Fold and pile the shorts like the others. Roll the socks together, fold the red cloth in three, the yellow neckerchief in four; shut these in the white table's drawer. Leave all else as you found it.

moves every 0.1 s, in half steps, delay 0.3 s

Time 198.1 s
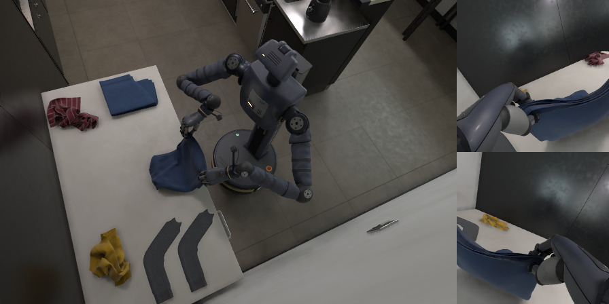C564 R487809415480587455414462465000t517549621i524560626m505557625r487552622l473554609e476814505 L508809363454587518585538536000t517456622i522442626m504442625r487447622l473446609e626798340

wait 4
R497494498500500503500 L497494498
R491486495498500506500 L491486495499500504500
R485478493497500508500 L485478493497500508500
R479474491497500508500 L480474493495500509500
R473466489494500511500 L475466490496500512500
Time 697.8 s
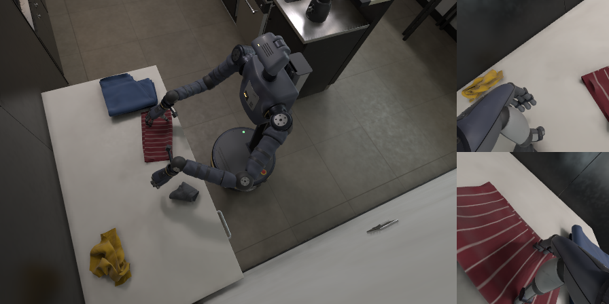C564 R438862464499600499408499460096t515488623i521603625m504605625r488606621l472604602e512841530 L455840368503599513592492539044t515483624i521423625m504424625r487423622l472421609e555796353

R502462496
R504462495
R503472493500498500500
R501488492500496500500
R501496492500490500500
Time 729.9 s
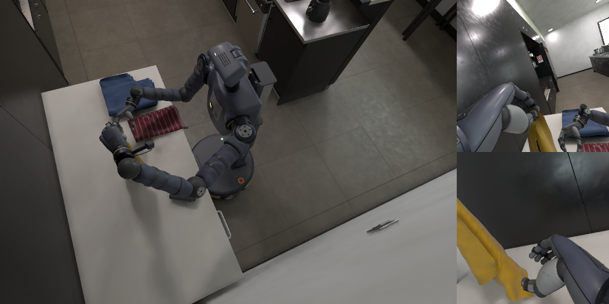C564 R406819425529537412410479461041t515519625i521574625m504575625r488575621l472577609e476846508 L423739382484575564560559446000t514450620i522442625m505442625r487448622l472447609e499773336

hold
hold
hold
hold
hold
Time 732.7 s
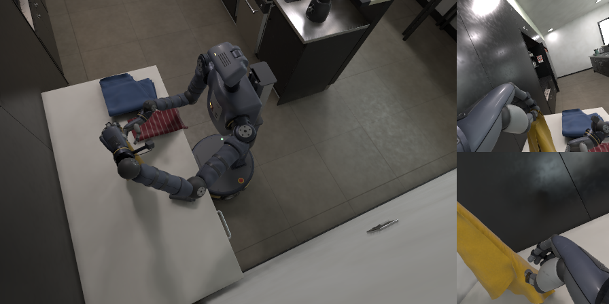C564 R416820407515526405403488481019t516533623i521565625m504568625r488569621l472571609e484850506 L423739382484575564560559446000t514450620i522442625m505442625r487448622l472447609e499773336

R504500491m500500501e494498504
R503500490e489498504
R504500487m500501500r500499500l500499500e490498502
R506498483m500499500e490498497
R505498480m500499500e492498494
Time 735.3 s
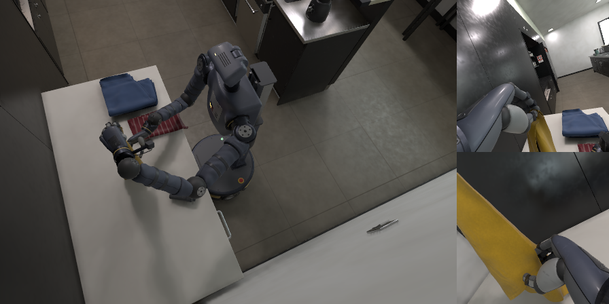C564 R422821390513524404402489484024t515527625i521566626m504566626r488567622l472569609e480848500 L423739382484575564560559446000t514450620i522442625m505442625r487448622l472447609e499773336

hold
Rt500502500i500498500m500499500r500499500l500499500
Rt500504499i500497499r500492500l500493500e495498506
R499500502t501511497i500493498m500497499e489494510
R496500503t500504499i500497499m500499499l501494500e485494513
Rt501513496i500493498m500496498e485494513
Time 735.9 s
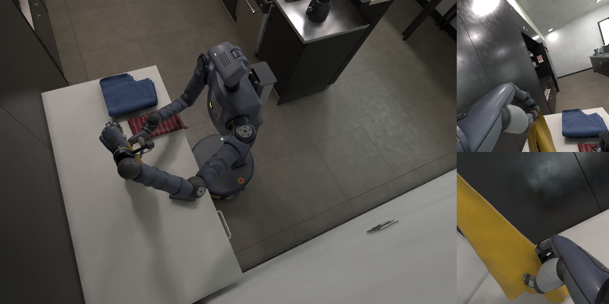C564 R422821390513524404402490484022t515529624i521565626m504566626r488565622l472567609e479848500 L423739382484575564560559446000t514450620i522442625m505442625r487448622l472447609e499773336

R498498504t499497502i500500501m500498501l500499500e486494511
Rt499498502i500499501m500497501r500498500l500498500e488494512
R499498502t499497502i500499501m500497501l500498500
R497500501t500503501i500496501m500495500r500495500l500495500
R496500503t500504500i500496500m500495500r500495500l500495500
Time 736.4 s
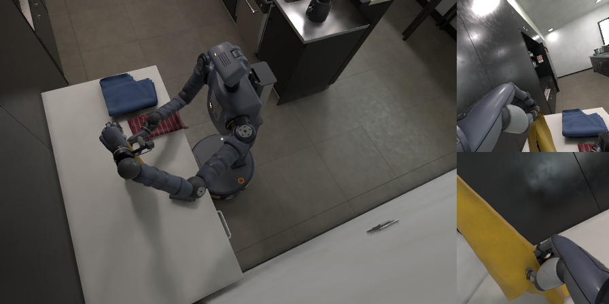C564 R422820391513524404402489484009t515537623i521559625m504562625r488559622l472561609e477847503 L423739382484575564560559446000t514450620i522442625m505442625r487448622l472447609e499773336

Rt500504500i500495500m500495500r500495500l500495500
Rt500505500i500494500m500495500r500495500l500495500
Ri500495500m500495500r500495500l500495500
Rt500505500i500493499m500495500r500495500l500495500
Rt500507500m500494500
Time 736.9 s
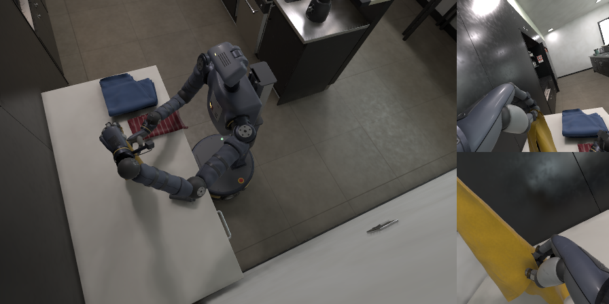C564 R421820391513524404402489484002t515539624i521554626m504555625r488553622l472555609e475846504 L423739382484575564560559446000t514450620i522442625m505442625r487448622l472447609e499773336

Rm500494499
Rt502517493i499490496m500495497
Rt504537484i497481491m501489494
Rt507551471i496474486m502485491
Rm502485492
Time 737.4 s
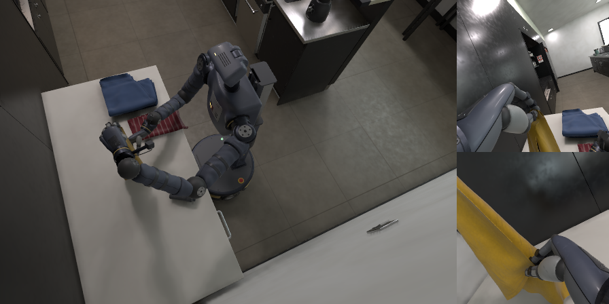C564 R421820391513524404402489484000t514539627i522550626m504550627r488547622l472549609e475846504 L423739382484575564560559446000t514450620i522442625m505442625r487448622l472447609e499773336

hold
hold
hold
hold
hold
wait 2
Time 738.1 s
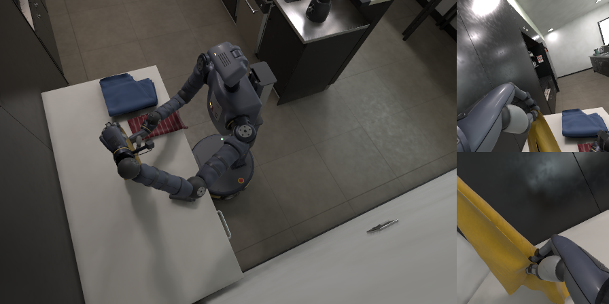C564 R421820391513524404402489484000t515543625i522550626m504549626r488547622l472549609e475846504 L423739382484575564560559446000t514450620i522442625m505442625r487448622l472447609e499773336

R495496511504502502500 L504502495500496500500
R491492522508502506500 L509504486503490499500
R488488534513502511500 L513506477504486497500
R484482541515502514500 L517508470505482498500
R481472549521502517500 L521512461505476498500e556518463
R478464554524504520500 L526514455506470496500e567518459
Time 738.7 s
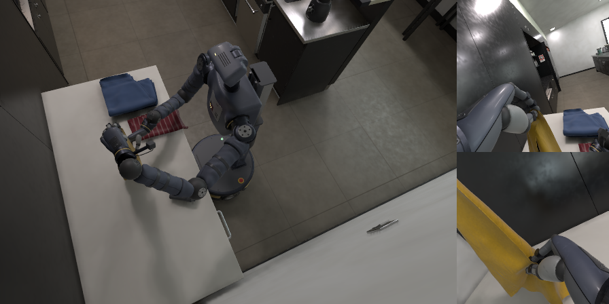C564 R420820393512527404402488484000t515543625i522550626m504549626r488547622l472549609e474846506 L424739381482575564562559449000t514450620i522442625m505442625r487448622l472447609e501774335

R480454555525504521500 L528516451507470495500
R481448553525502521500e444454542 L527516453508470497500
R481438549525502521500e441448536 L526514455508470497500
R484434543525504521500e442446523 L525516457506470496500
R490428531524504520500 L525514457506472496500
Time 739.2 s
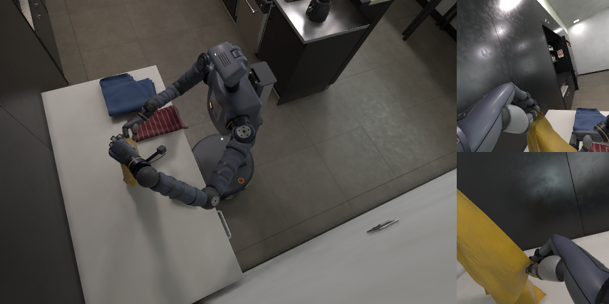C564 R415813406503546411404476484000t515543625i522550626m504549626r488547622l472549609e465840516 L429743370470572563574559467000t515450620i522442625m505443625r487448622l472447609e515779326

R495426520524502518500 L525514459506472496500
R498424514523502518500 L524512460506474496500
R497420510523502518500 L521512461505474498500
R499420506521504517500 L520512463505476498500
R501420503521504517500 L519512465505476498500
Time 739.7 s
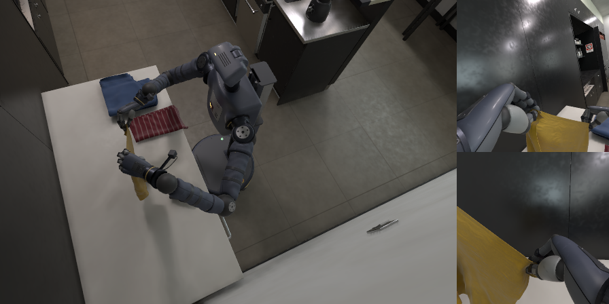C564 R411795417491564424410463479000t515543625i522550626m504549626r488547622l472549609e450825520 L435746358455569557581558492000t515450620i522442626m505443625r487448622l472447609e533783320

R503420499519502516500 L519512465504478495500
R504422495519502516500 L521510466504478495500
R507422490517502515500 L518510467505478498500
R509424486517502515500 L517508468505478498500
R510432485515502514500 L516508472504482497500
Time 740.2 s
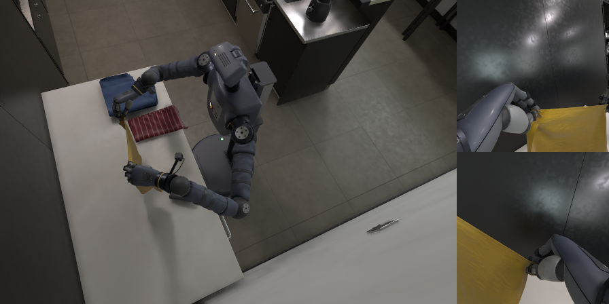C564 R410775419478575438415454474000t515543625i522551626m504549626r488547622l472549609e436808512 L440750348445567549582556514000t515450620i522442626m505443625r487448622l472447609e547782317

R508444484513502511500e483438472 L513508477501486498500
R506460487508502506500 L509506482501488498500
R503472493505500504500 L506504487501492498500
R502484496 L503502493501496498500
hold
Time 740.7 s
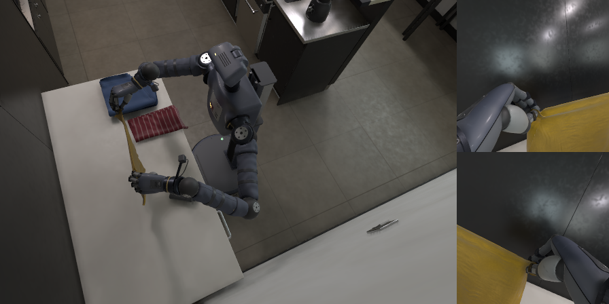C564 R412756415468580450421448468000t515544625i522551626m504549626r488547622l472549609e429789501 L444752341438567542579554530000t515450620i522442626m505442626r487448622l472447609e558780317

R497500501500500500500
hold
hold
hold
hold
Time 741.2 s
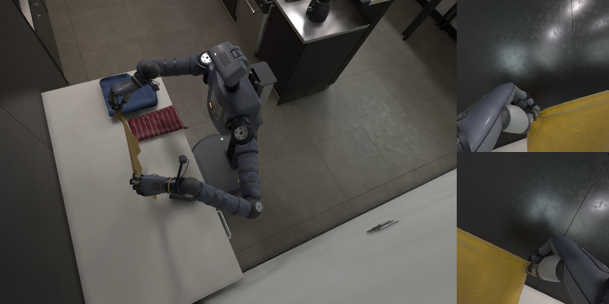C564 R413752414466581452422447466000t515544625i522551626m504550626r488547622l472549609e428784498 L445753339437567540578553533000t515450620i522441626m505442626r487448622l472447609e560779317

hold
hold
hold
hold
hold
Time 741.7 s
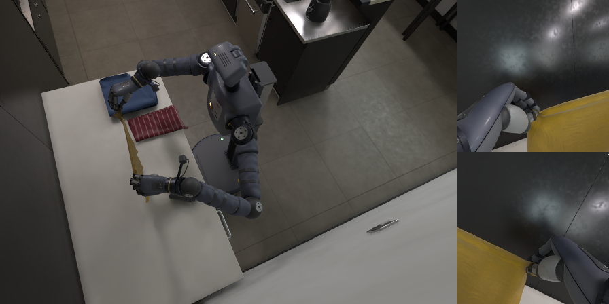C564 R413752414466581452422447466000t515544625i522551626m504549626r488547622l472549609e428784498 L445753339437567540578553533000t515450620i522441626m505442626r487448622l472447609e560779317

hold
hold
hold
hold
hold
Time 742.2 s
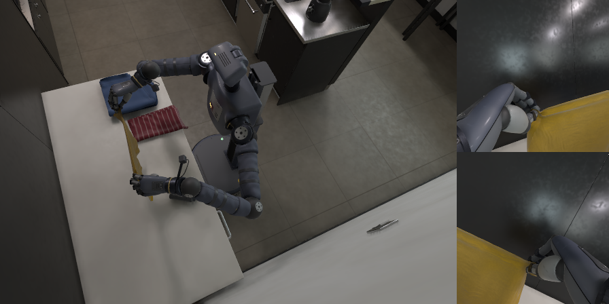C564 R413752414466581452422447466000t515544625i522551626m504549626r488547622l472549609e428784498 L445753339437567540578553533000t515450620i522441626m505442626r487448622l472447609e560779317

hold
hold
hold
hold
hold
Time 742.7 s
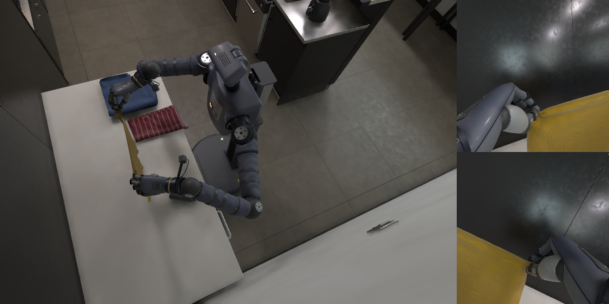C564 R413752414466581452422447466000t515544625i522551626m504549626r488547622l472549609e428784498 L445753339437567540578553533000t515450620i522441626m505442626r487448622l472447609e560779317

hold
hold
hold
hold
hold
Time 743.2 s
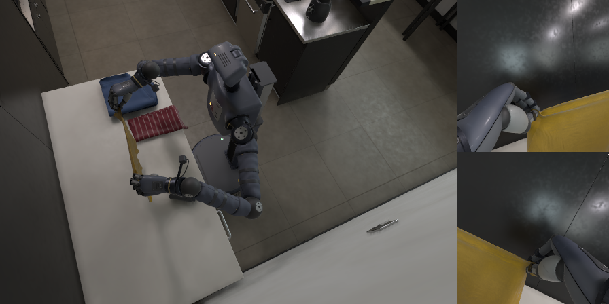C564 R413752414466581452422447466000t515544625i522551626m504549626r488547622l472549609e428784498 L445753339437567540578553533000t515450620i522441626m505442626r487448622l472447609e560779317

hold
hold
hold
hold
hold
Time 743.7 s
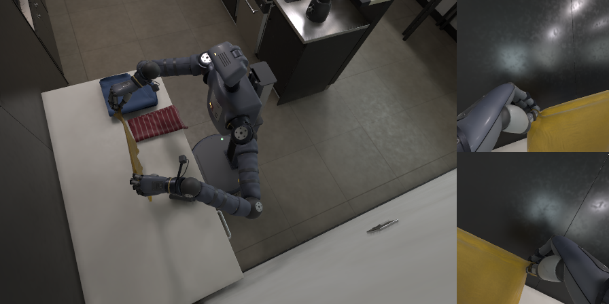C564 R413752414466581452422447466000t515544625i522551626m504549626r488547622l472549609e428784498 L445753339437567540578553533000t515450620i522441626m505442626r487448622l472447609e560779317

hold
R489502499 L491500496
R480502495497500501500 L482500491
R469504490 L471502486497500501500
R460506485 L464504483497498501500
R453508482497500501500 L455506478497498501500
R445510480 L448510475497498501500
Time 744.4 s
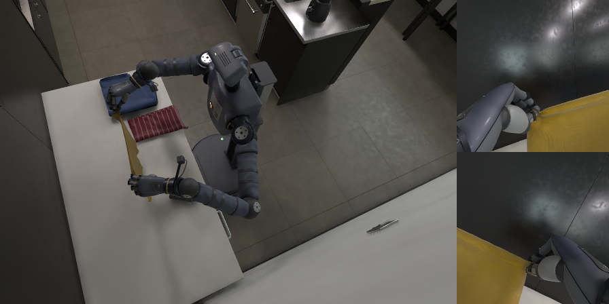C564 R410752413465580452422446467000t515544625i522551626m504549626r488547622l472549609e428784498 L442753338437567540578553533000t515450620i522441626m505442626r487448622l472447609e557780317

R443514479498500504500 L443514475496498500500
R443516479 L445516476495498502500
R443518479496500503500 L447516477
R445520480496500503500 L449518477497498501500e459504507
R447524481 L449520477495498502500
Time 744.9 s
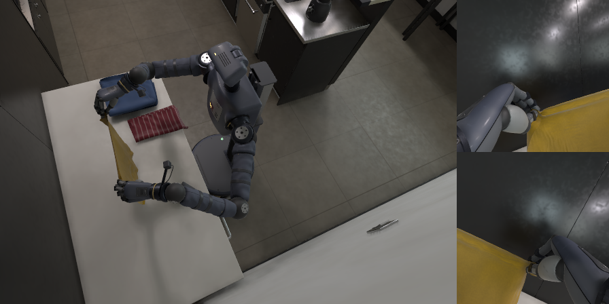C564 R398755407464580452423445467000t515544625i522551626m504549626r488547622l472549609e428786497 L429755333436567538577555533000t515450620i522441626m505442626r487448622l472447609e546783317

R449526482498500504500 L451524478495498502500
R451532483498500504500 L453530477496496503500
R452536484498502504500 L455534478496496503500
R458536486498502504500 L460534483496498500500
R466532488e503512499 L468530484496498500500
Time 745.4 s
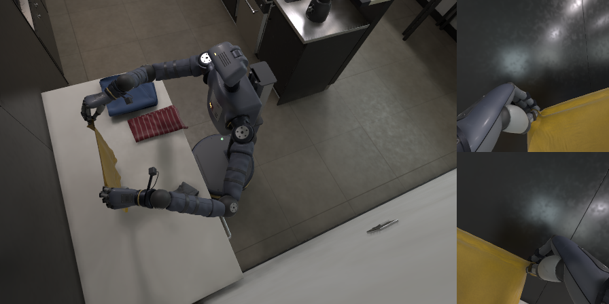C564 R383761401462579451425443467000t515544625i522551626m504549626r488547622l472549609e429789494 L415761326434567535575557532000t515450620i522441626m505442626r487448622l472447609e533786320

R475526492e501508503 L477522489
R483520498499500502500 L486518493497498501500
R490516502 L495514497
R498516504500502500500 L501514498499498497500
R505522504501502498500 L506520501500498496500
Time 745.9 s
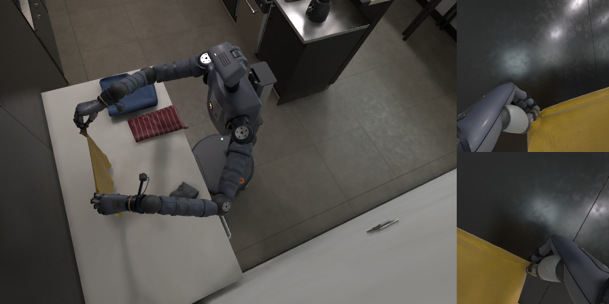C564 R376768398461578451425442468000t515544625i522551626m504549626r488547622l472549609e430791493 L407768323434567533575558532000t515450620i522441626m505442626r487448622l472447609e528788322

R508530506502500496500 L510526503498498495500
R512536508503500495500 L513532504499498493500
R514538511503502493500 L517536506500498491500
R516540512503502493500 L521538508500500491500
R519538511503500493500 L522536509499500493500
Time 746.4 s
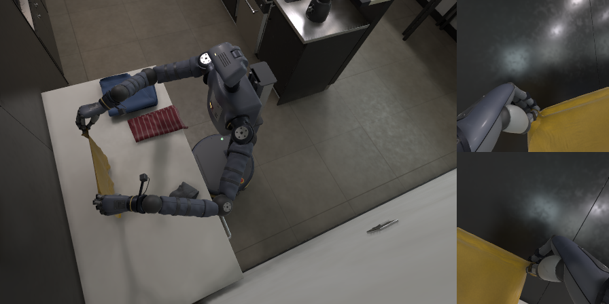C564 R377774398462579453424444467000t515544625i522551626m504549626r488547622l472549609e430795494 L409774324435569531576556533000t515450620i522441626m505442626r487448622l472447609e530790322

R523536513503500493500i495472485 L524532510500498491500e530498492
R526532515503500495500 L526530510500498491500
R530530517503500495500 L530528512499500493500
R530530517503500493500 L533530514501500494500
R532530517503500493500 L534526512502498492500
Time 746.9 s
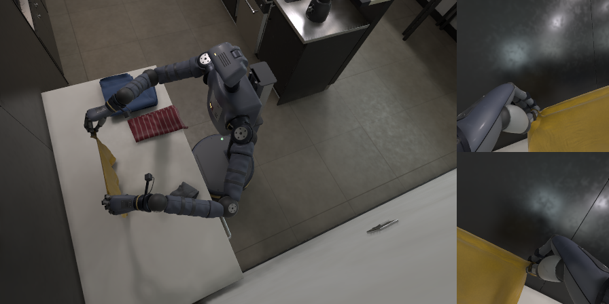C564 R382782401466583456421449466000t515544625i522551626m504549626r488547622l472549609e432799496 L414783326439573531579551534000t515450620i522441626m505442626r487448622l472447609e536792321

R532530517503500493500 L534526512502498492500
R533528518503500495500e506514520 L536526513500500491500
R533530518503502495500e507516521 L535526515499500493500
R532530517503502495500e507514517 L533528514501500494500
R532530517503500493500 L534528512502500492500
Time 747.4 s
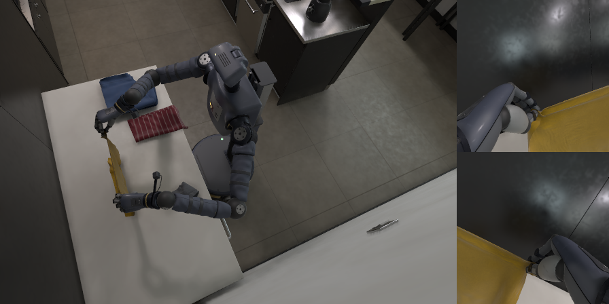C564 R392790405470586459418455465000t515544625i522551626m504549626r488547622l472549609e433804501 L424790330444577531582545535000t515450620i522441626m505442626r487448622l472447609e547791319

R532530516503500493500 L532528511500500491500
R531528515503500493500 L531526513500500491500
R530530517503500493500 L533526514501498494500
R532530517502500492500 L534528512501498494500
R532528516501500494500 L534528512502500492500
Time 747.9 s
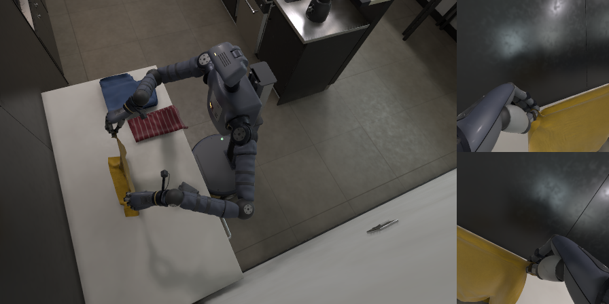C564 R400797408473588462416459464000t515544625i522551626m504549626r488547622l472549609e435807504 L432797334448579532584541536000t515450620i523441626m505442626r487448622l472447609e554790318

R532528516503500495500 L532526511500500491500
R532530517503500493500 L532528511500500491500
R532530517503500493500 L531528513501500494500
R532528516503500495500 L534528512499500493500
R531528515503500495500 L534526512499500493500
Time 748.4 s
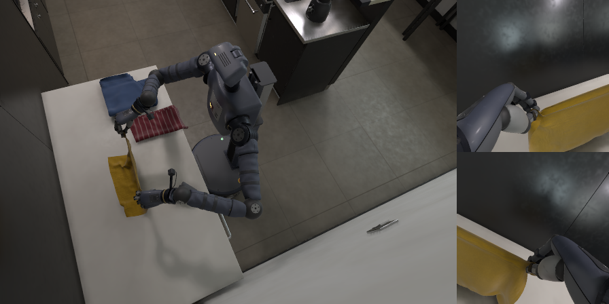C564 R409804412478591464414464463000t515544625i523551626m504549626r488547622l472549609e437811507 L440804338453582532586535537000t515450620i523441626m505442626r487448622l472447609e562788318

R530530517503500493500 L531528513500498491500
R530532517503500493500 L530530512500498491500
R530532517503500493500 L531530510500500491500
R531530515503500495500e510512516 L531530510499500493500
R527526513503502495500 L529526509499498493500
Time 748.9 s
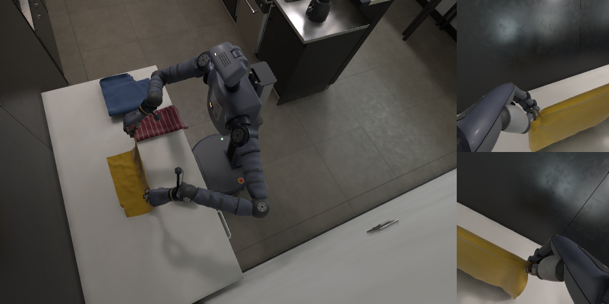C564 R417811416483593467412470462000t515544625i523551626m504549626r488547622l472549609e440815510 L449811341457584532588530538000t515450620i523441626m505442626r487448622l472447609e569784319

R522522510503502495500 L522522509
R516518508 L515516505498500495500
R512514508 L513512502
R506508505501500498500 L507508499
L503504499
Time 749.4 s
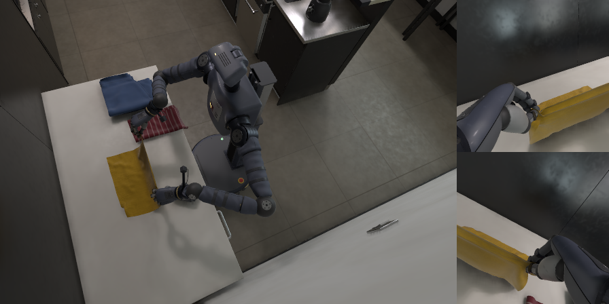C564 R424818419486594470411475462000t515544625i523552626m504550626r488547622l472549609e442819512 L456818344462587532589525538000t515449620i523441626m505442626r487448622l472447609e575779320

R499502502
hold
hold
hold
R493502501499500497500 L495500496499500497500
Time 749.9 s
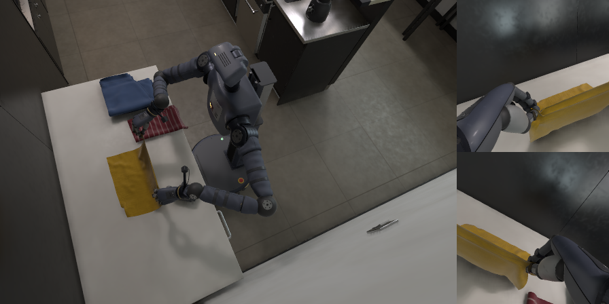C564 R425818419486595471411475462000t515544625i523552626m504550626r488547622l472549609e443819512 L457819345462587532589525538000t515449620i523441626m505442626r487448622l472447609e575779320

R486502498 L487502494500500496500
R476504495502500496500 L476504490500498496500
R470506492503500495500 L469506487498498495500
R461508488503500493500 L463508484497498492500
R458510486503500493500 L458508482498498490500
R454512484503500493500 L456512481499500488500
